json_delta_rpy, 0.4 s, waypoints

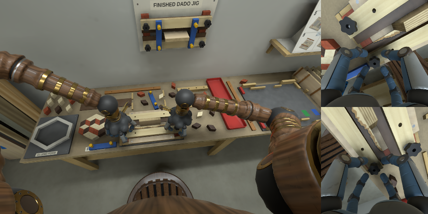R 437 -154 49, 0 0 -100, 23 -97 0, 59, tips 0 -39 178, 39 0 179, 0 39 179, -39 0 178. L 441 167 51, 0 0 -100, 25 -97 0, 59, tips 0 39 179, 40 0 179, 0 -40 179, -39 0 178. Base. Camera 107 -9 785, 55 -7 -83, -13 -99 0

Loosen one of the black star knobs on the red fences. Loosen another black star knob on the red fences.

{"right": {"position": {"x": 0.1, "y": 0.9, "z": 0.4}, "grip": 0.29, "thumb": {"thumb_x": 0.0, "thumb_y": 2.4, "thumb_z": 0.0}, "index": {"index_x": -2.8, "index_y": 0.0, "index_z": 0.1}, "middle": {"middle_x": 0.0, "middle_y": -2.8, "middle_z": 0.1}, "ring": {"ring_x": 2.3, "ring_y": 0.0, "ring_z": 0.1}}, "left": {"position": {"x": -0.8, "y": 1.0, "z": -0.5}, "grip": 0.28, "thumb": {"thumb_x": 0.0, "thumb_y": -4.0, "thumb_z": 0.0}, "index": {"index_x": -4.0, "index_y": 0.0, "index_z": 0.0}, "middle": {"middle_x": 0.0, "middle_y": 4.0, "middle_z": 0.0}, "ring": {"ring_x": 2.3, "ring_y": 0.0, "ring_z": 0.6}}}
